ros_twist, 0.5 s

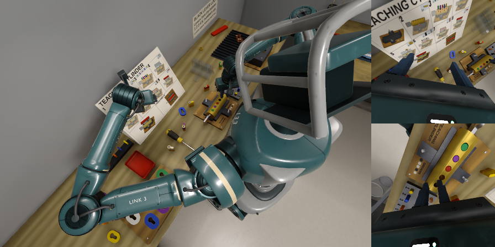R 350 -153 92, 1 0 -100, 43 90 1, 21. L 438 237 281, 47 -23 -85, -43 -90 0, 90. Base. Camera -1 299 823, 41 -23 -88, -59 -81 -7

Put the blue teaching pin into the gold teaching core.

right_twist: {linear: {x: 0.016, y: -0.214, z: -0.018}, angular: {x: 0.00, y: 0.00, z: 0.00}}
right_gripper: {position: 0.021}
left_twist: {linear: {x: 0.000, y: 0.000, z: 0.000}, angular: {x: 0.00, y: 0.00, z: 0.00}}
left_gripper: {position: 0.090}
cmd_vel: {linear: {x: 0.000, y: 0.000}, angular: {z: 0.000}}
